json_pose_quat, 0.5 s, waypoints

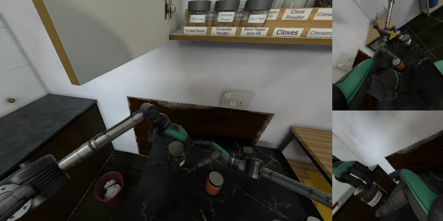R 445 -138 972, -8 97 -24, 100 8 1, 96, tips 15 -12 123, 21 106 124, 4 106 126, -12 107 121, -28 104 102. L 434 -47 1012, 0 0 -100, -1 100 0, 66, tips 14 -5 125, 21 -86 125, 4 -86 125, -13 -81 122, -27 -83 109. Base. Head 0 36. Camera 94 0 1469, 81 0 -59, 0 -100 0
{"right": {"position": [0.445, -0.138, 0.972], "rotation": [0.451, -0.531, -0.581, -0.420], "gripper": 0.096, "thumb": [0.015, -0.012, 0.123], "index": [0.021, 0.106, 0.124], "middle": [0.004, 0.106, 0.126], "ring": [-0.012, 0.107, 0.121], "little": [-0.028, 0.104, 0.102]}, "left": {"position": [0.434, -0.047, 1.012], "rotation": [0.002, 0.005, -1.000, 0.000], "gripper": 0.066, "thumb": [0.014, -0.005, 0.125], "index": [0.021, -0.086, 0.125], "middle": [0.004, -0.086, 0.125], "ring": [-0.013, -0.081, 0.122], "little": [-0.027, -0.083, 0.109]}, "base": [0.000, 0.000, 0.000], "head": [-0.001, 0.620]}

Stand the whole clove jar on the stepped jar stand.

{"right": {"position": [0.439, -0.048, 0.972], "rotation": [0.454, -0.529, -0.579, -0.423], "thumb": [0.015, -0.014, 0.122], "index": [0.021, 0.108, 0.123], "middle": [0.004, 0.108, 0.125], "ring": [-0.012, 0.109, 0.121], "little": [-0.028, 0.106, 0.101]}, "left": {"position": [0.433, -0.047, 1.013], "rotation": [0.004, 0.065, -0.998, 0.000], "gripper": 0.051, "thumb": [0.017, -0.046, 0.119], "index": [0.020, -0.061, 0.122], "middle": [0.005, -0.069, 0.122]}}
